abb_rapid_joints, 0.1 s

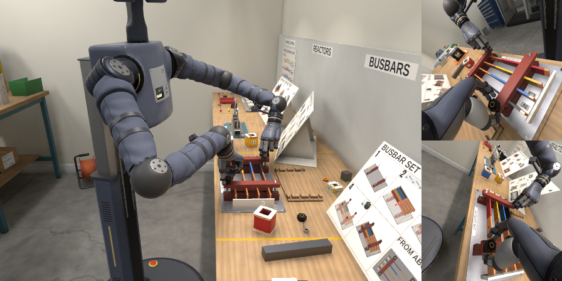R joints 47 39 -78 120 55 -56 -3, 363 -18 940, 0 -1 -100, 19 98 -1, 36, tips 15 22 124, 24 72 126, 6 73 126, -10 39 64, -21 39 59. L joints 57 54 -74 86 108 -68 -80, 481 240 940, -1 1 -100, 18 98 1, 36, tips 15 -21 124, 23 -72 125, 7 -72 125, -10 -41 63, -22 -40 57. Torso joints 819. Base. Camera 559 -986 1464, -24 90 -36, 97 25 -1
T_ROB_R: MoveAbsJ [46.7,39.1,-77.5,119.8,55.3,-55.8,-3.2], vmax, fine, tool0;
T_ROB_R: g_MoveTo 35.8;
T_ROB_R: Set_thumb [15.2,21.7,124.2];
T_ROB_R: Set_index [23.9,72.4,125.7];
T_ROB_R: Set_middle [5.8,72.7,125.6];
T_ROB_R: Set_ring [-9.8,39.5,64.4];
T_ROB_R: Set_little [-21.4,39.0,59.3];
T_ROB_L: MoveAbsJ [56.6,53.8,-73.6,86.2,108.4,-68.1,-80.2], vmax, fine, tool0;
T_ROB_L: g_MoveTo 35.6;
T_ROB_L: Set_thumb [15.1,-21.5,124.3];
T_ROB_L: Set_index [23.4,-72.0,125.0];
T_ROB_L: Set_middle [6.6,-72.2,125.4];
T_ROB_L: Set_ring [-9.9,-41.0,63.3];
T_ROB_L: Set_little [-22.1,-39.8,56.9];
Set_torso [818.7];
Set_base [0.0,0.0,0.0];

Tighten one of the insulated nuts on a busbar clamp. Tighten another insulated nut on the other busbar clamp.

T_ROB_R: MoveAbsJ [53.7,36.8,-81.2,111.6,78.6,-56.6,-35.2], vmax, fine, tool0;
T_ROB_R: g_MoveTo 36.0;
T_ROB_R: Set_thumb [15.0,21.7,124.2];
T_ROB_R: Set_index [23.8,72.3,125.7];
T_ROB_R: Set_middle [5.8,72.8,125.5];
T_ROB_R: Set_ring [-9.9,39.4,65.7];
T_ROB_R: Set_little [-21.0,39.0,59.6];
T_ROB_L: MoveAbsJ [52.9,60.7,-73.2,96.5,101.0,-51.0,-55.4], vmax, fine, tool0;
T_ROB_L: g_MoveTo 35.9;
T_ROB_L: Set_thumb [15.2,-21.3,124.4];
T_ROB_L: Set_index [23.4,-71.9,125.0];
T_ROB_L: Set_middle [6.6,-72.3,125.4];
T_ROB_L: Set_ring [-9.9,-41.1,65.4];
T_ROB_L: Set_little [-21.1,-39.8,58.4];
